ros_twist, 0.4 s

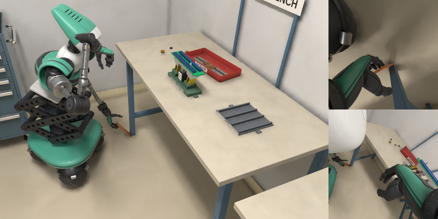R 414 -149 962, 1 0 -100, 51 86 1, 25, tips 15 27 125, 24 66 126, 6 66 126, -10 40 66, -21 39 60. L 291 363 170, 76 45 -47, 39 25 89, 74, tips 16 -3 124, 21 -89 125, 4 -93 125, -12 -94 122, -28 -96 106. Base. Camera 959 -1578 1750, -12 80 -58, 99 16 2

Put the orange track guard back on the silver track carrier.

right_twist: {linear: {x: 0.000, y: 0.000, z: 0.000}, angular: {x: 0.00, y: 0.00, z: 0.00}}
right_gripper: {position: 0.025}
right_thumb: {thumb_x: 0.000, thumb_y: 0.000, thumb_z: 0.000}
right_index: {index_x: 0.000, index_y: 0.000, index_z: 0.000}
right_middle: {middle_x: 0.000, middle_y: 0.000, middle_z: 0.000}
right_ring: {ring_x: 0.000, ring_y: 0.000, ring_z: 0.000}
right_little: {little_x: 0.000, little_y: 0.000, little_z: 0.000}
left_twist: {linear: {x: -0.001, y: -0.003, z: -0.015}, angular: {x: -0.06, y: 0.08, z: -0.01}}
left_gripper: {position: 0.039}
left_thumb: {thumb_x: -0.002, thumb_y: -0.036, thumb_z: 0.001}
left_index: {index_x: 0.000, index_y: 0.038, index_z: 0.000}
left_middle: {middle_x: 0.000, middle_y: 0.039, middle_z: 0.000}
left_ring: {ring_x: 0.000, ring_y: 0.036, ring_z: 0.000}
left_little: {little_x: 0.001, little_y: 0.048, little_z: 0.005}
cmd_vel: {linear: {x: 0.000, y: 0.000}, angular: {z: 0.000}}
